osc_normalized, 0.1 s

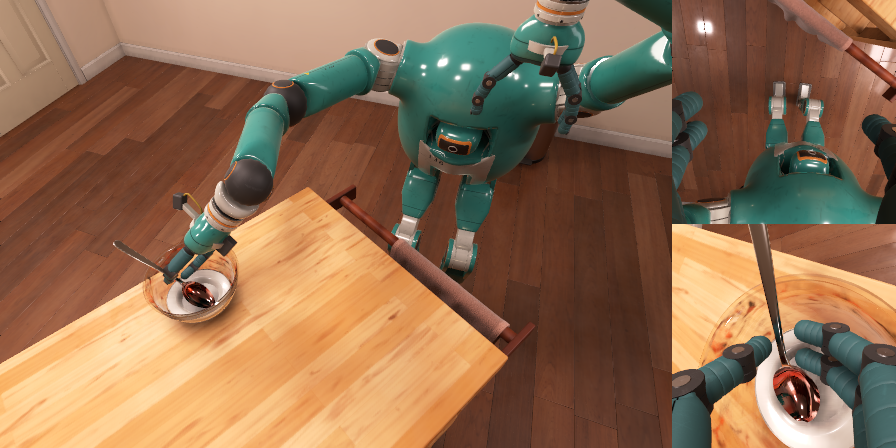R 768 -402 992, 42 -54 -73, -89 -6 -46, 16, tips 0 -17 145, 12 15 146, -12 16 146. L 433 89 1216, -1 0 -100, 2 -100 0, 115, tips 0 67 146, 12 -65 147, -12 -65 147. Camera 1056 21 1593, -61 -25 -75, -35 94 -2

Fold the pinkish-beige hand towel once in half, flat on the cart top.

[-0.036, 0.030, 0.046, 0.000, 0.000, 0.000, 0.75, 0.000, 0.000, 0.000, 0.000, 0.000, 0.000, 0.000, 0.000, 0.000, 0.033, 0.014, -0.070, -0.006, 0.017, 0.069, -0.56, 0.000, -0.013, 0.001, 0.000, 0.027, 0.001, 0.000, 0.027, 0.001]
